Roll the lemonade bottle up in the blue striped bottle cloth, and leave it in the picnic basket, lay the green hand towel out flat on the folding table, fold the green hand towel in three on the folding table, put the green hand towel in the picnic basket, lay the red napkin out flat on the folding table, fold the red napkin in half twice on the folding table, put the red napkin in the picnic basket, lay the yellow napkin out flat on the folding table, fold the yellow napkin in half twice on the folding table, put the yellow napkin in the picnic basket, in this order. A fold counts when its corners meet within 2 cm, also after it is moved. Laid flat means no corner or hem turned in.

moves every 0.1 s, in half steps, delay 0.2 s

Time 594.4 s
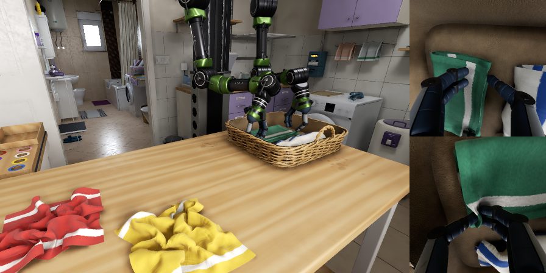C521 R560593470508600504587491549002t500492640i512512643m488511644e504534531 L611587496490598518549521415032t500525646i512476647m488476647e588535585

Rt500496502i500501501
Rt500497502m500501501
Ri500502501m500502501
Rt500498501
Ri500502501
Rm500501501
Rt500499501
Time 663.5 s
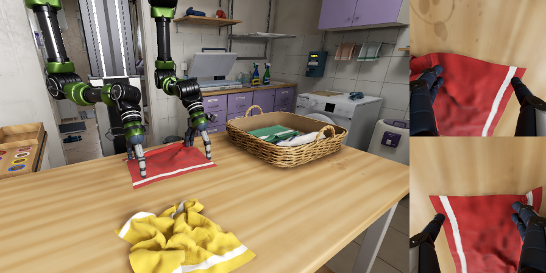C521 R447593411499600501450499587121t500430645i512569646m488569647e363535469 L497593442500600501557501418123t500570646i512431647m488431647e452535535

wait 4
L498498502
hold
hold
R498500500 L498500502
R498504500 L498504502
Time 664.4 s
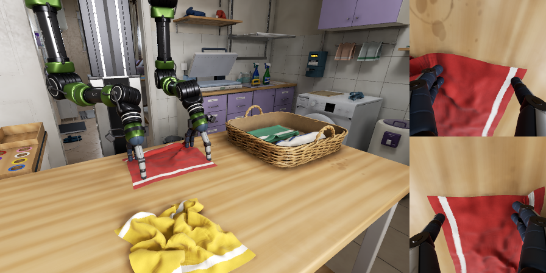C521 R447594411499600501450499587121t500430645i512569646m488569647e363535469 L497594442500600501557501418123t500570646i512431647m488431647e452535535

R498506500 L498506502
R500508502 L498508500
R500508502 L498508500
R498508502 L498508500
R498508500 L498508502
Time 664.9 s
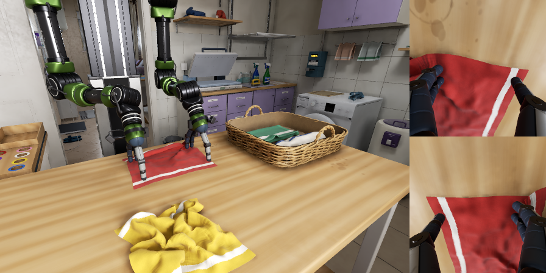C521 R447595411499600501450499587121t500430645i512569647m488569647e363535469 L497595442500600501557501418123t500570646i512431647m488431647e452535535

R498508500 L498508502
R498508500 L498508502
R498508502 L500508502
R498508502 L500508500
